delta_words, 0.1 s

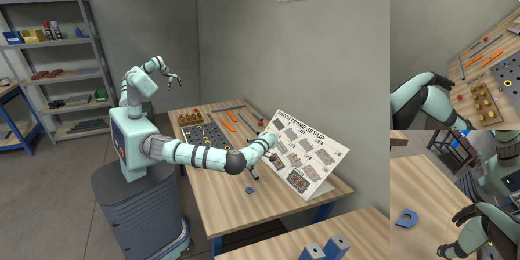R 222 722 708, 0 100 2, -100 0 -9, 50, tips 13 8 105, 17 70 106, 3 71 105. L -166 456 1272, 0 100 0, -82 0 -57, 81, tips 13 10 103, 18 -89 104, 3 -90 105. Base. Camera 762, -3 54 84, 100 5 0

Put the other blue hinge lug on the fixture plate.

R right 11 down 6 near 53 tipnear 1 ccw 18 close 1t500501500i500500500m500500500 L right 0 B500500500
